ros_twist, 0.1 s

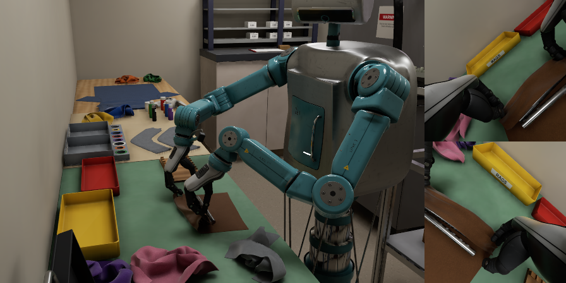R 482 -104 42, -42 7 -91, 91 2 -42, 40, tips 15 19 124, 21 74 125, 4 75 125. L 490 101 61, -10 -7 -99, -100 2 10, 0, tips 14 -37 125, 21 -49 125, 4 -46 125. Base. Camera 749 1102 589, -27 -91 -31, -96 28 0

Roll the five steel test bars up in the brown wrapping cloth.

right_twist: {linear: {x: 0.000, y: 0.000, z: 0.000}, angular: {x: 0.00, y: 0.00, z: 0.00}}
right_gripper: {position: 0.040}
right_thumb: {thumb_x: 0.000, thumb_y: 0.000, thumb_z: 0.000}
right_index: {index_x: 0.000, index_y: 0.000, index_z: 0.000}
right_middle: {middle_x: 0.000, middle_y: 0.000, middle_z: 0.000}
left_twist: {linear: {x: 0.000, y: 0.000, z: 0.000}, angular: {x: 0.00, y: 0.00, z: 0.00}}
left_gripper: {position: 0.000}
left_thumb: {thumb_x: 0.000, thumb_y: 0.000, thumb_z: 0.000}
left_index: {index_x: 0.000, index_y: 0.000, index_z: 0.000}
left_middle: {middle_x: 0.000, middle_y: 0.000, middle_z: 0.000}
cmd_vel: {linear: {x: 0.000, y: 0.000}, angular: {z: 0.00}}
